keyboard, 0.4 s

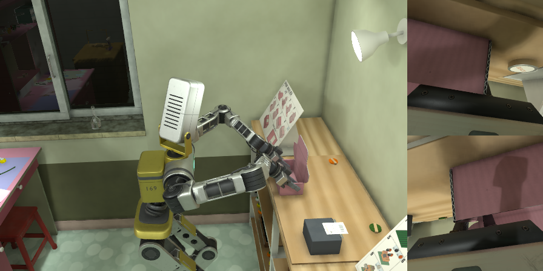R 374 1070 1362, 74 67 1, -1 0 100, 26. L 367 1080 1544, 74 68 2, -2 0 100, 9. Base. Camera 1121, -2 50 87, 100 4 0

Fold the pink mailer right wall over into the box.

R> d1 r1 s12 x15 L> x9
